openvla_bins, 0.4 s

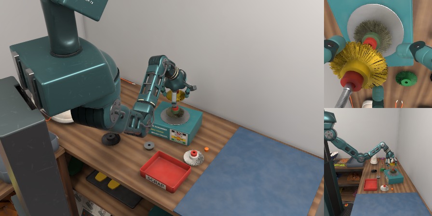R 59 -40 1473, 3 66 75, -92 31 -24, 81, tips 0 -55 152, 31 18 151, -48 28 152. Base. Camera 1839, 0 -80 -60

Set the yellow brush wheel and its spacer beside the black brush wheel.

129 89 99 128 128 128 114 128 128 128 128 128 128 128 128 128 128 128 128
